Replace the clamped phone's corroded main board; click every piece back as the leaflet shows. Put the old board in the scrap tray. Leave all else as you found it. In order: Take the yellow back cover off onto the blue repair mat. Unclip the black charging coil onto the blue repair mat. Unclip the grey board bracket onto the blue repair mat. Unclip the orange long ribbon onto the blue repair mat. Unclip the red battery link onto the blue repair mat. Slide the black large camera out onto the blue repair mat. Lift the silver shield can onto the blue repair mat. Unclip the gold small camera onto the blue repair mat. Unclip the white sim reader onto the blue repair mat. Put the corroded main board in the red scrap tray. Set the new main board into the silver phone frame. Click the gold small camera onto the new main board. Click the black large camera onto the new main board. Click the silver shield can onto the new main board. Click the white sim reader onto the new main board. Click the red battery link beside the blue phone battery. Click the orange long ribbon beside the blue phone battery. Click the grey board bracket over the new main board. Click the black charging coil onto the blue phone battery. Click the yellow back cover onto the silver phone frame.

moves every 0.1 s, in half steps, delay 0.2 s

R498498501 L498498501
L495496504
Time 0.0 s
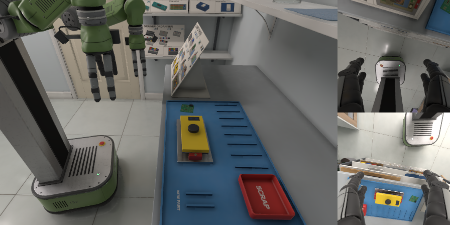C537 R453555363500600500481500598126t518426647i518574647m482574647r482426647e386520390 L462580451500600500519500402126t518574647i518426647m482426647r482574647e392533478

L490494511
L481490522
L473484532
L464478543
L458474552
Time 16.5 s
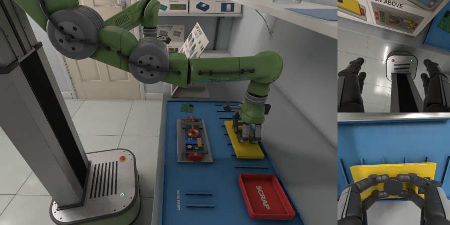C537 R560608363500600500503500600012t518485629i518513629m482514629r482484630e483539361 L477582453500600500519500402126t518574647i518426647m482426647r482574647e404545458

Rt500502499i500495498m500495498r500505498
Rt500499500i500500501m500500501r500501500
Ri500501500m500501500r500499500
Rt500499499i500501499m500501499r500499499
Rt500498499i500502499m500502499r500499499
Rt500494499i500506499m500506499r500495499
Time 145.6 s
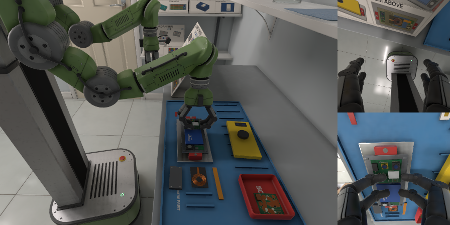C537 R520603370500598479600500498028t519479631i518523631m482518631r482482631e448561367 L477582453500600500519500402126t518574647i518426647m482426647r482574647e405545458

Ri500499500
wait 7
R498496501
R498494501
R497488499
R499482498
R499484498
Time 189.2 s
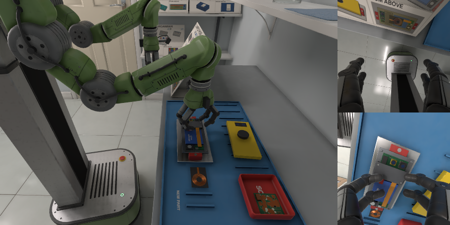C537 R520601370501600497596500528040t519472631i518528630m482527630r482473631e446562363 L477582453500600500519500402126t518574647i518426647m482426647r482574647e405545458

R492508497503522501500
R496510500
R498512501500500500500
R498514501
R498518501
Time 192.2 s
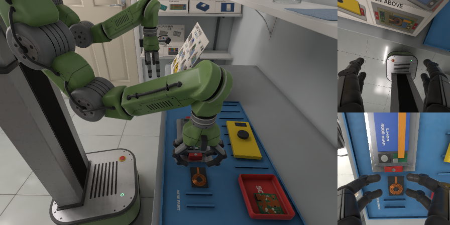C537 R516604331500600501600500497049t518467631i518533631m482532631r482467631e446563353 L477582453500600500519500402126t518574647i518426647m482426647r482574647e405545458

R496514482
hold
hold
hold
hold
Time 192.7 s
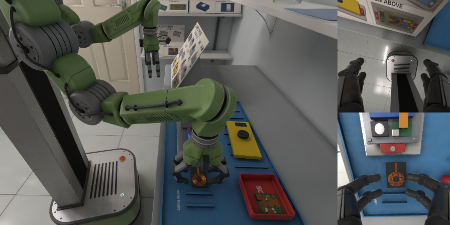C537 R516608323500600500600500497049t518467631i518533631m482532631r482467631e446563350 L477582453500600500519500402126t518574647i518426647m482426647r482574647e405545458

R504508500
R510516502
R507516501
R503512501
R498510501
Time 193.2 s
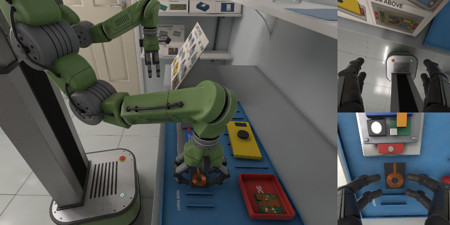C537 R517610323500600500600500497049t518467631i518533631m482532631r482467631e447563350 L477582453500600500519500402126t518574647i518426647m482426647r482574647e405545458

R498506501
R498502501
hold
hold
Rt500505499i500495499m500495499r500505499
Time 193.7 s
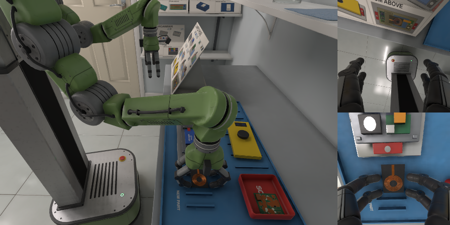C537 R518613323500600500600500497049t518467631i518533631m482532631r482467631e447564350 L477582453500600500519500402126t518574647i518426647m482426647r482574647e405545458

hold
Rt500504500i500495500
Rt500505500i500495500m500495500r500505500
Rt500505500i500495500m500495500r500505500
Rt500501500i500499500m500499500r500501500
Rt500503498i500494498m500495498r500505498
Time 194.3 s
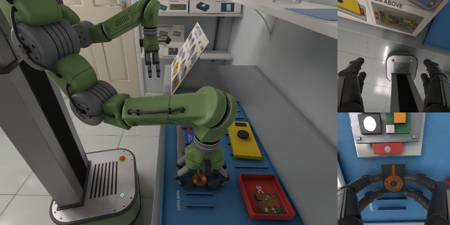C537 R518613323500600500600500497040t518472631i518528631m482528630r482472631e447564350 L477582453500600500519500402126t518574647i518426647m482426647r482574647e405545458

hold
hold
Ri500495498
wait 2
R498498501
R498494501
R498488501
R498482501
R498476501
R498470505
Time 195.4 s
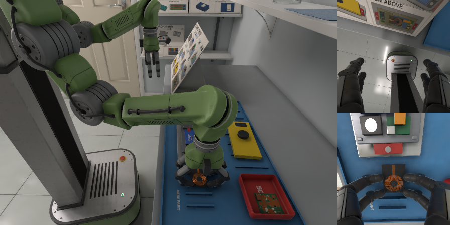C537 R517612323500600500600500497038t518473631i518527630m482527631r482473630e447564350 L477582453500600500519500402126t518574647i518426647m482426647r482574647e405545458

R499458518
R499450531
R499450555
R498456578
R497470591
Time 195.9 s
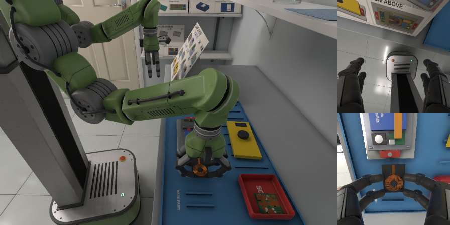C537 R517603326500600500600500497038t518473631i518527630m482527631r482473630e447562351 L477582453500600500519500402126t518574647i518426647m482426647r482574647e405545458

R499484595
R498498593
R498506589
R497512576
R499514560
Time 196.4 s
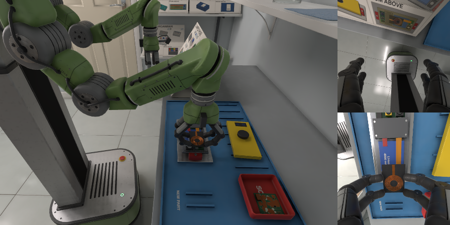C537 R517597345500600499600500497038t518473631i518527630m482527631r482473630e446561357 L477582453500600500519500402126t518574647i518426647m482426647r482574647e405545457

R498514538
R498510521
R498506510
hold
hold
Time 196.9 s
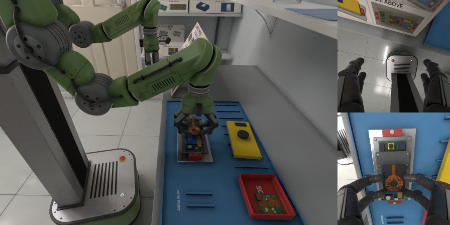C537 R517600361500600499600500497038t518473631i518527630m482527631r482473630e445564361 L477582453500600500519500402126t518574647i518426647m482426647r482574647e405545457

hold
R497506499500498500500
R497514499
R498514501
R498510501
R498508501
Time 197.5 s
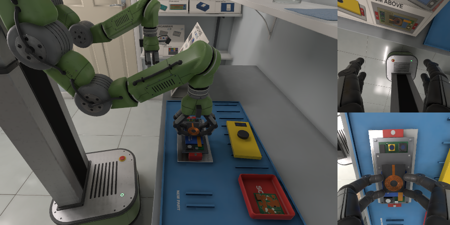C537 R517602362500600500600500498038t518473631i518527630m482527631r482473630e444564361 L477582453500600500519500402126t518574647i518426647m482426647r482574647e405545458

R497510499
R497514499
R497516499
hold
hold
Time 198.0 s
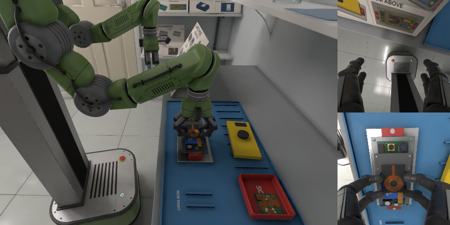C537 R517604362501600500600499498038t518472630i518527630m482527630r482473630e444565361 L477582453500600500519500402126t518574647i518426647m482426647r482574647e405545457

R496506502
R496500502r500504501
R496498502
hold
hold
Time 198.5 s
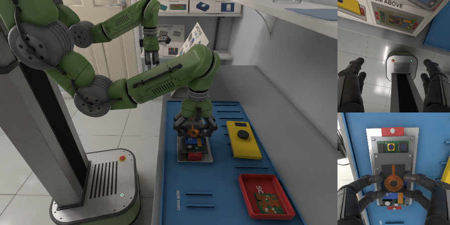C537 R517604362500600500600500498038t518472630i518527630m482527630r482473630e444565361 L477583453500600500519500402126t518574647i518426647m482426647r482574647e405546457

Rt500503499i500497499m500496499r500503500
Rt500501500i500499500m500499500r500501500
R498500501t500499500i500501500m500501500r500499500
Rt500498500r500498500
Rt500497500i500502500m500502500r500497500
Rt500496500i500503500m500503500r500496500
Rt500496501i500505501m500505501r500496501
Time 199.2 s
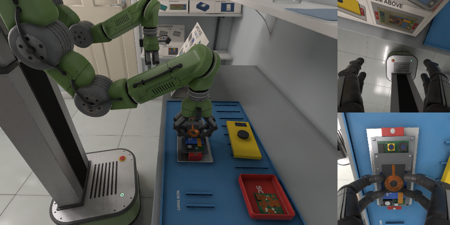C537 R517604362500600500600500498039t518472631i518527630m482527630r482472630e444565361 L477582453500600500519500402126t518574647i518426647m482426647r482574647e405545457

Rm500505501
Rm500503501
hold
hold
R497492499
R500484500500498500500
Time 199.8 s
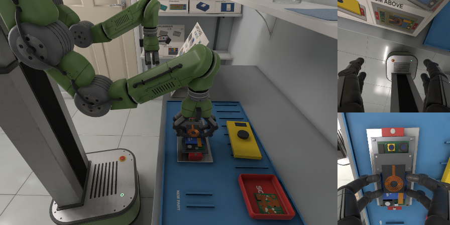C537 R517604362500600500600500498049t518467632i518532631m482532631r482468631e444565361 L477582453500600500519500402126t518574647i518426647m482426647r482574647e405545458

R511480500500486500500
R527480501500472500500
R547484501500454500500
R562488501500440500500
R575490501499426498500
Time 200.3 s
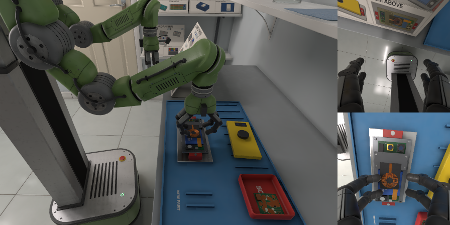C537 R519601362500600500600500508049t518467632i518532631m482532631r482468631e447563361 L477582453500600500519500402126t518574647i518426647m482426647r482574647e405545458

R582492502499418498500
R585494503501414497500
R584496501502414499500
R583500500499416498500
R580502501499420498500
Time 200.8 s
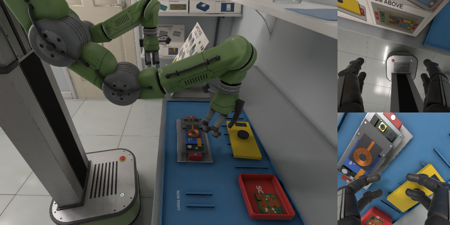C537 R539599362499600500575501566049t518467632i518532631m482532631r482468631e464555361 L477582453500600500519500402126t518574647i518426647m482426647r482574647e405545457

R567504503501432497500
R554506502501446497500
R533510500500464496500
R520508500500478496500
R506506499
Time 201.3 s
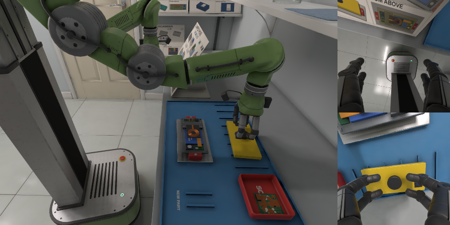C537 R558600362499600500521500598049t518467632i518532631m482532631r482468631e481543361 L477582453500600500519500402126t518574647i518426647m482426647r482574647e404545458

hold
hold
hold
R498510501t500501500i500499500m500499500r500501500
R499522498t500504499i500496499m500495499r500504499
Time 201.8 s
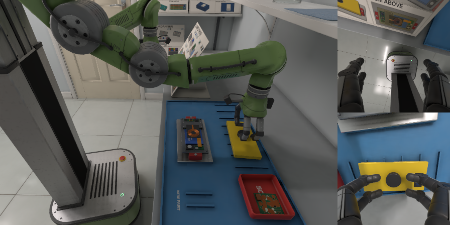C537 R560602362500600500511500599049t518467632i518532631m482532631r482468631e483542361 L477582453500600500519500402126t518574647i518426647m482426647r482574647e404545458

R497526499t500502499i500498500m500498500r500502500
R497522499t500502499i500498499m500498499r500502499
R498516501t500507498i500490497m500490497r500510497
R498508501t500502500i500498500m500498500r500502500
R498502501i500500501
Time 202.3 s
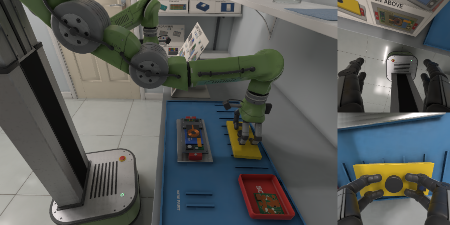C537 R560607362500600500511500599043t518470631i518529630m482529631r482471631e483542361 L477582453500600500519500402126t518574647i518426647m482426647r482574647e404545458

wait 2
Rm500501500r500499500
Rt500503500i500497500m500497500r500503500
Rt500505500i500495500m500495500r500505500
Ri500495500
Rt500504500i500495500m500495500r500505500
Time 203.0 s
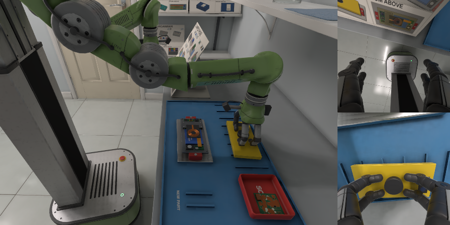C537 R561608362500600500511500599040t518472631i518528631m482527631r482473631e483542361 L477582453500600500519500402126t518574647i518426647m482426647r482574647e404545458

Ri500495500m500495500r500505500
Rt500502500i500495500m500495500r500505500
Rt500503500i500495500m500495500r500505500
Rt500503500i500495500m500495500r500505500
Rt500504500i500495500m500495500r500505500
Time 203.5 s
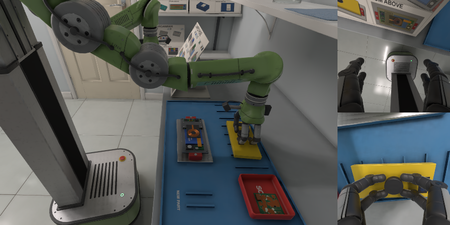C537 R561608362500600500511500599026t518478631i518520631m482519631r482480631e483542361 L477582453500600500519500402126t518574647i518426647m482426647r482574647e404545458

Rt500504500i500501500m500499500r500500499
Rt500500499i500498499m500499499r500502499
Rt500506496i500488494m500489494r500511494
Rt500512492i500479487m500479487r500521488
Rt500516490i500474483m500475483r500526483
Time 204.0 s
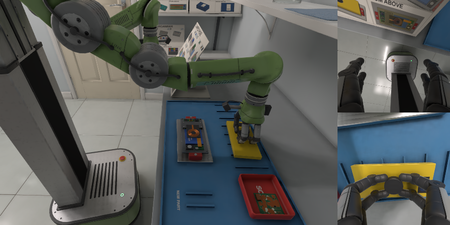C537 R561608362500600500511500599020t518481631i518518631m482517631r482483631e483542361 L477582453500600500519500402126t518574647i518426647m482426647r482574647e404545458

Ri500477484m500477485r500524484
Rt501514492i500478486m500479487r500523485
hold
hold
hold
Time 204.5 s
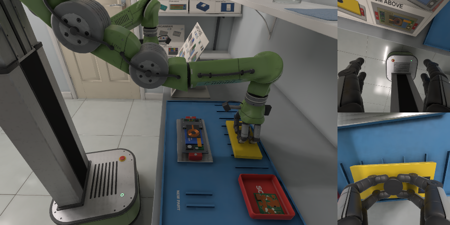C537 R561608362500600500511500599015t518483629i518514629m482512628r482486629e483542361 L477582453500600500519500402126t518574647i518426647m482426647r482574647e404545458

R498494501
R496492502
R496488500
R496486500
R491480500
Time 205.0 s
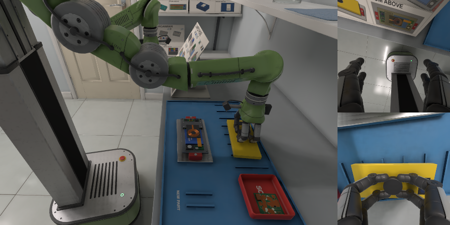C537 R561607362501600500511500599014t519484629i518514629m482511628r482487629e483542361 L477582453500600500519500402126t518574647i518426647m482426647r482574647e404545458

R481478502t499514491m500482489
R461476502500498500500
R444476503500496500500
R425476503501496502500
R412476505499496503500
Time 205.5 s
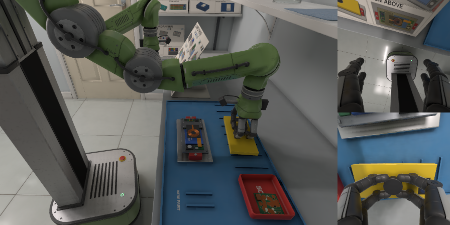C537 R555602362501600500510500599014t519484629i518514629m482511628r482487629e479545361 L477582453500600500519500402126t518574647i518426647m482426647r482574647e404545458

R405480504499494503500
R405484504499494503500
R408490505501494502500
R412494505501494502500
R425498503
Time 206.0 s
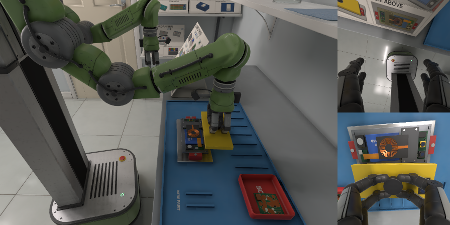C537 R533597363501600500506500600014t519484629i518514629m482511628r482487629e461556361 L477582453500600500519500402126t518574647i518426647m482426647r482574647e405545458

R438502504499496503500
R460506503
R475508503
R489506500
R496502500e499494498
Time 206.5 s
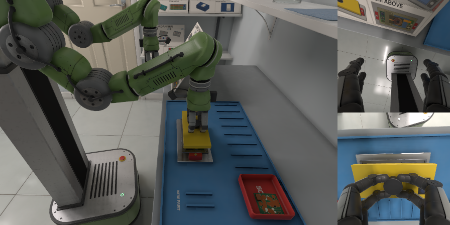C537 R518597364501600500503500600014t519484629i518514629m482511628r482487629e445560361 L477582453500600500519500402126t518574647i518426647m482426647r482574647e405545457

R497500499501500502500e502494499
Re502496499
hold
R500498500
R502502499
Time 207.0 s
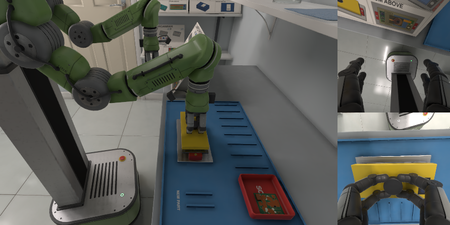C537 R517598364500600500503500600014t519484629i518514629m482511628r482487629e444559361 L477583453500600500519500402126t518574647i518426647m482426647r482574647e405545458

R504506498500498500500
R504512498
R499514498499498498500
R497512499
R498510501
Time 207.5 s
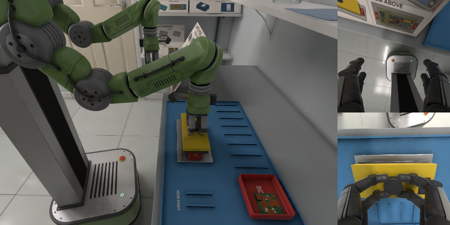C537 R518600363500600500502500600014t519484629i518514629m482511628r482487629e445560361 L477582453500600500519500402126t518574647i518426647m482426647r482574647e405545458

R498514501
R498522501
R498528501i501477486m501482489r501521487
R497534499t500513493m500480486r500521486
R496534500
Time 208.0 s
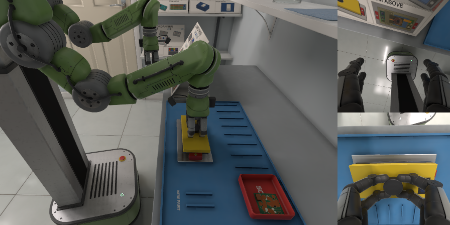C537 R518602363501600500501500600014t519484628i518514628m482511628r482487628e444561361 L477582453500600500519500402126t518574647i518426647m482426647r482574647e405545457

R496530500
R496514500i500478489m500481489r500521488
R496498500
R497496499
hold
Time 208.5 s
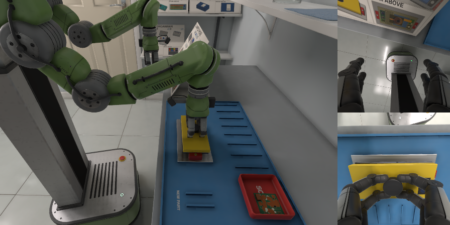C537 R518602363501600499501501600014t519483627i518514627m482510627r482487627e444561361 L477582453500600500519500402126t518574647i518426647m482426647r482574647e405545457

hold
hold
R497518499i500477486m500481487
R497534499
R496538500
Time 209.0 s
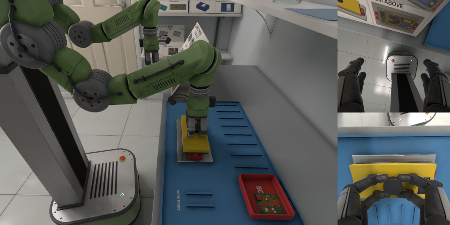C537 R518602363500600500501500600014t519484628i518514628m482510628r482487628e444561361 L477582453500600500519500402126t518574647i518426647m482426647r482574647e405545458

R496538500i500478488
hold
R495534498
R495516498
R496498500
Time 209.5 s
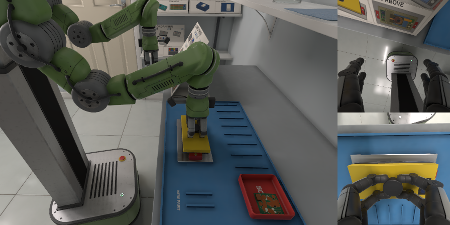C537 R518603363502600499501501600014t519483626i518514626m482510626r482487627e444561361 L476582453500600500519500402126t518574647i518426647m482426647r482574647e405545457

R496496500
hold
hold
hold
R497498499
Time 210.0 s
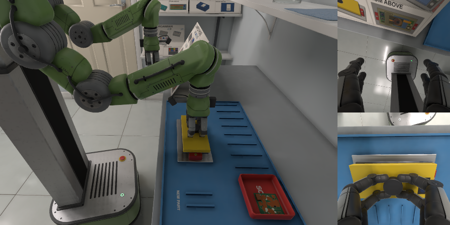C537 R518602363500600499501501600015t519484628i518514628m482510627r482487628e444561361 L477583453500600500519500402126t518574647i518426647m482426647r482574647e405545457

R499494498
R500490500
R498486501
R498482501
R498482501
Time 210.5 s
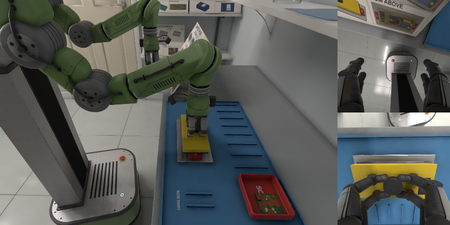C537 R518601363500600500501500600015t519483628i518514628m482510628r482487628e444561361 L477582453500600500519500402126t518574647i518426647m482426647r482574647e405545458

R498488501
hold
hold
hold
R497502499
R496508500t499514492i500477486
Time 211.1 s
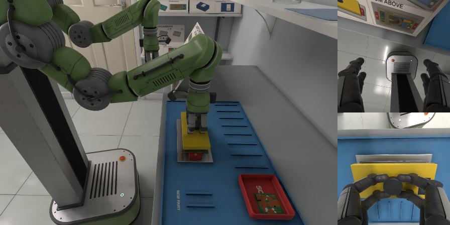C537 R518598363500600500501500600015t519483629i518514628m482510628r482487628e444560361 L477582453500600500519500402126t518574647i518426647m482426647r482574647e405545458

R496514500
R496516500
R498512501
R498510501
R498514501
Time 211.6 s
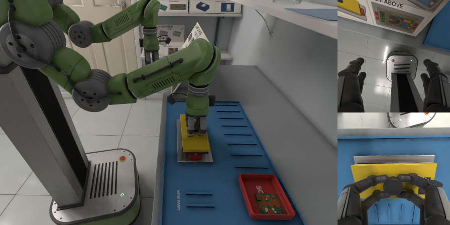C537 R517601363500600500501500600015t518483629i518514629m482511628r482487628e444561361 L477582453500600500519500402126t518574647i518426647m482426647r482574647e405545458

R498522501
R497530499
R496536500
R496536500t501514494i500478488
R496532500
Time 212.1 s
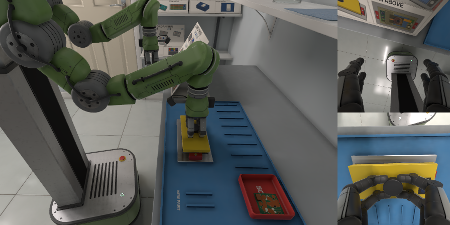C537 R518603363502600500501500600015t518483627i518514627m482510627r482487627e444561361 L476582453500600500519500402126t518574647i518426647m482426647r482574647e405545457

R495516498
R495500498
R496498500
hold
R496500500
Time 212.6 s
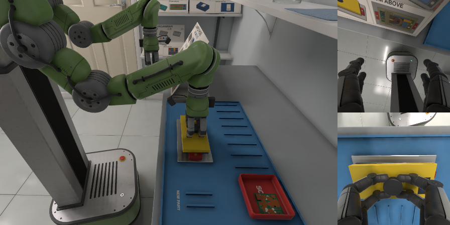C537 R518602363501600499501501600014t519484628i518514628m482510627r482487628e444561361 L477583453500600500519500402126t518574647i518426647m482426647r482574647e405545458

hold
R496504500
R498520501
R498534501
R496536500
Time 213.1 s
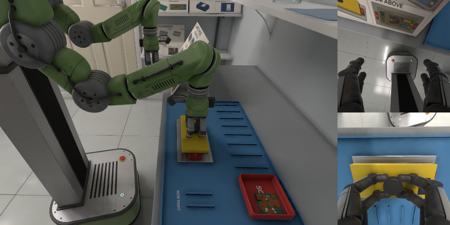C537 R518602363501600500501500600014t520484628i518514628m482510627r482487628e443561361 L477582453500600500519500402126t518574647i518426647m482426647r482574647e405545458

R496538500
hold
R495534498
R495516498
R496498500
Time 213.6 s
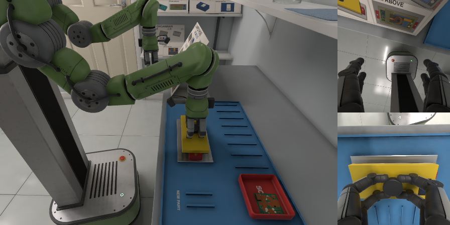C537 R518603364502600499501501600014t519484626i518514626m482510626r482487627e444562361 L476582453500600500519500402126t518574647i518426647m482426647r482574647e405545457

R497494499
hold
hold
hold
R497498499
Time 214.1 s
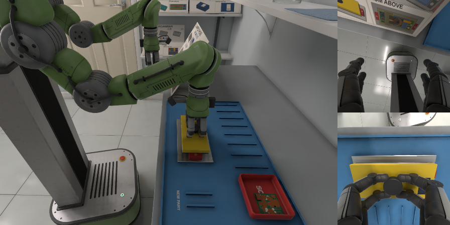C537 R518602363500600500501500600014t520484628i518514628m482510627r482487628e444561361 L477582453500600500519500402126t518574647i518426647m482426647r482574647e405545457

R498494501
R498490501
R498488501i500477486
R497484499
R498482501
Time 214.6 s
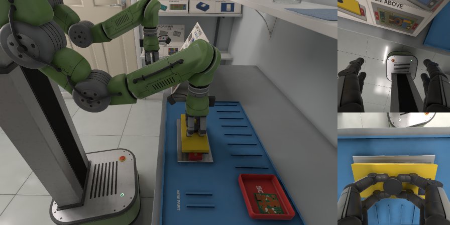C537 R518601363500600500501500600014t520484629i518514628m482510627r482487628e444561361 L477582453500600500519500402126t518574647i518426647m482426647r482574647e405545458

R498486501
hold
hold
hold
R497504499500498500500
R497508499500496500500
